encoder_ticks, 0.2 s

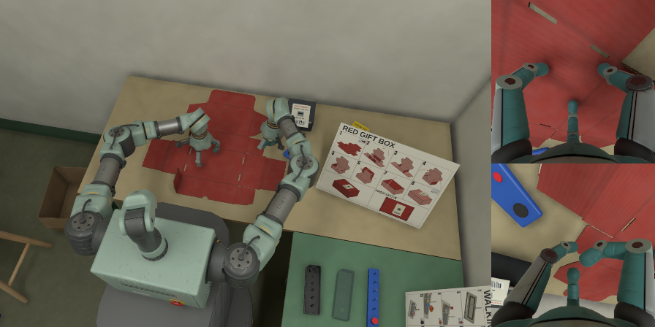R joints 82 25 -91 56 -119 96 92, 634 -205 816, 0 7 -100, -1 100 7, 9, tips 0 0 146, 16 9 108, -17 10 109. L joints 75 15 -87 76 -136 103 89, 551 56 778, 0 -1 -100, 49 87 -1, 84, tips 0 50 147, 44 -25 147, -42 -25 147. Torso joints 314. Base. Camera -200 -277 2163, 47 10 -88, 21 -98 0
2987,2328,1007,2687,697,3140,3094,9,0,0,146,16,9,108,-17,10,109,2898,2223,1060,2909,504,3216,3059,84,0,50,147,44,-25,147,-42,-25,147,314,0,0,2048

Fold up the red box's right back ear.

2953,2310,1011,2651,696,3107,3090,10,0,0,146,16,10,108,-16,9,109,2886,2219,1054,2902,495,3205,3064,88,0,50,147,43,-27,148,-48,-27,148,313,0,0,2048
